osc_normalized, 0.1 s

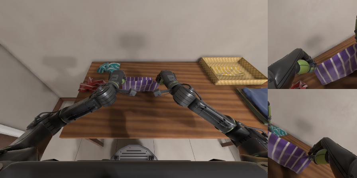R 496 -147 928, 52 17 -84, 85 2 53, 0, tips 16 41 125, 23 51 126, 3 48 126, -13 47 121, -27 49 109. L 497 59 932, 52 -17 -83, -84 1 -53, 0, tips 15 -42 126, 22 -53 126, 4 -48 126, -12 -47 122, -28 -49 109. Base. Head 0 52. Camera 97 -1 1353, 62 0 -79, 0 -100 0

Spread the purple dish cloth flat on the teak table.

[-0.055, -0.001, -0.057, 0.000, 0.000, 0.000, 1.00, 0.000, 0.000, 0.000, 0.000, 0.000, 0.000, 0.000, 0.000, 0.000, 0.000, 0.000, 0.000, 0.000, 0.000, 0.000, -0.058, -0.001, -0.059, 0.000, 0.000, 0.000, 1.00, 0.000, 0.000, 0.000, 0.000, 0.000, 0.000, 0.000, 0.000, 0.000, 0.000, 0.000, 0.000, 0.000, 0.000, 0.000, 0.000, 0.000, 0.000, 0.000, 0.000]
